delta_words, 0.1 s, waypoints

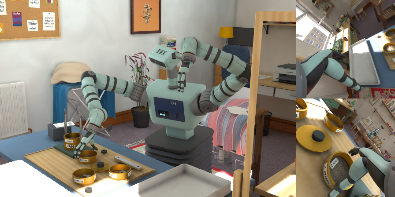R -299 694 1657, 0 100 0, -61 0 -79, 81, tips 13 -26 94, 17 103 95, 3 105 96. L 153 324 1535, 1 100 0, 28 0 96, 81, tips 13 10 103, 18 -89 104, 3 -90 105. Base. Camera 1557, 0 24 97, 100 -1 0

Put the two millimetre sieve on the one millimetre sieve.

R right 1 down 6 tipnear 1t500500500i500498502m500498502 L away 1 cw 1 B501500500
